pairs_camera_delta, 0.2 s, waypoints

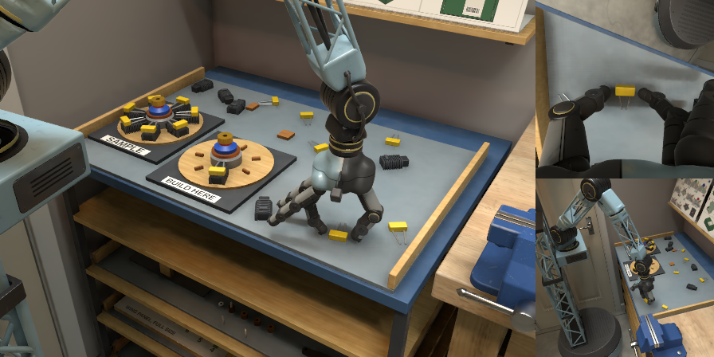R 139 96 1113, 0 84 54, -95 -16 26, 46, tips 0 -36 176, 30 125 157, 0 33 178, -30 123 158. Camera 718, 0 -84 -54

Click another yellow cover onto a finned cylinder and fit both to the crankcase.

position x=+0 y=+2 z=+1 rotation rx=+0.1 ry=+0.1 rz=-0.2 grip=+1 thumb thumb_x=+0 thumb_y=+0 thumb_z=+0 index index_x=+0 index_y=+0 index_z=+0 middle middle_x=+0 middle_y=+0 middle_z=+0 ring ring_x=+0 ring_y=+1 ring_z=-1
